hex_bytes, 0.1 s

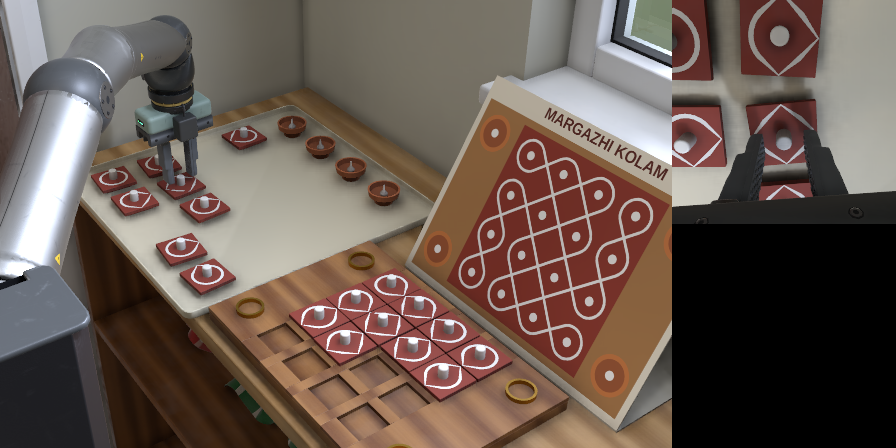R -253 811 1352, 0 100 0, 79 0 61, 31. Camera 851, 0 56 83, 100 0 0

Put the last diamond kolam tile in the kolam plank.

8077F6812800800800B87
